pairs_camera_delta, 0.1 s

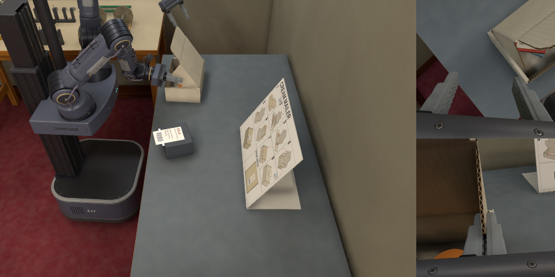R -125 -265 1650, 98 18 9, -7 70 -71, 2. L -129 -565 1764, 44 75 50, -69 63 -35, 66. Base. Camera 1873, 0 -71 -70

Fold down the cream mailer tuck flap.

R: position x=+0 y=+0 z=+0 rotation rx=+0.2 ry=-0.1 rz=+0.0 grip=-2 | L: position x=+8 y=-1 z=-28 rotation rx=+4.5 ry=+4.0 rz=+8.1 | base forward=+0 left=+0 turn_left=+0.0
